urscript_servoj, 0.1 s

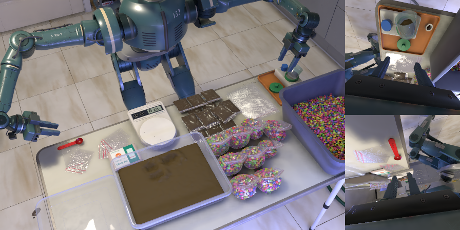R joints 7 100 -38 69 157 -96 54, 298 -521 108, 2 80 -59, -100 3 0, 27. L joints 82 90 -75 98 -72 95 -83, 370 454 147, 0 -29 -96, 100 -5 2, 64. Torso joints 208. Base. Camera 1314 -442 1233, -61 24 -76, 39 92 -2
servoj([0.1267, 1.7463, -0.6611, 1.2111, 2.7478, -1.6698, 0.9439]) # right
rq_move(193) # right
servoj([1.4392, 1.5624, -1.3016, 1.7089, -1.2615, 1.6549, -1.4464]) # left
rq_move(106) # left
set_torso([0.208])
set_base([0.000, 0.000, 0.0000])

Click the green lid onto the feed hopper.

servoj([1.4082, 1.6073, -1.3188, 1.5708, -1.1125, 1.6078, -1.4920]) # left
